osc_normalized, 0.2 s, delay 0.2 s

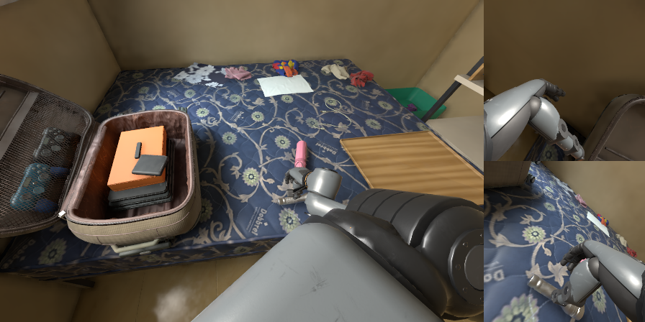R 292 -437 105, 0 -1 -100, 86 -51 0, 52, tips 17 12 123, 27 81 125, 6 81 125, -16 82 121. L 554 468 334, 90 -13 -41, 4 -92 39, 96, tips 17 13 122, 29 -106 123, 6 -107 125, -18 -107 121. Base. Head -38 50. Camera 110 -47 723, 51 -40 -76, -62 -79 0

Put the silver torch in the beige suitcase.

[-0.003, -0.002, -0.009, 0.000, 0.000, 0.000, -0.08, 0.000, 0.000, 0.000, 0.000, 0.000, 0.000, 0.000, 0.000, 0.000, 0.000, 0.000, 0.000, 0.000, 0.000, 0.000, 0.000, 0.000, 0.000, -1.00, 0.000, 0.000, 0.000, 0.000, 0.000, 0.000, 0.000, 0.000, 0.000, 0.000, 0.000, 0.000, 0.000, 0.000, 0.000, 0.000, 0.000]
